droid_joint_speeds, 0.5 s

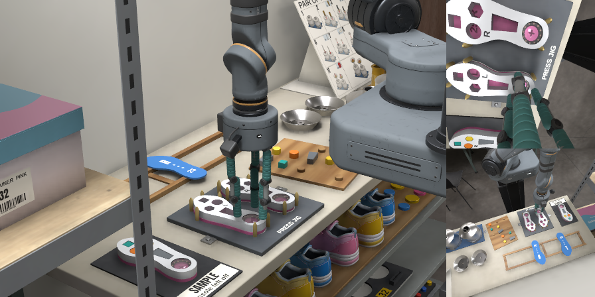R joints 35 -91 45 135 61 1 32, 332 128 54, -1 0 -100, -61 -80 1, 41. Torso joints 876. Camera -386 1154 740, 55 -73 -41, -80 -60 -2

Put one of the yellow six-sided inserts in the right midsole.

[0.60, -0.16, -0.11, 0.11, -0.47, 0.00, -0.46, 0.80, 0.000]
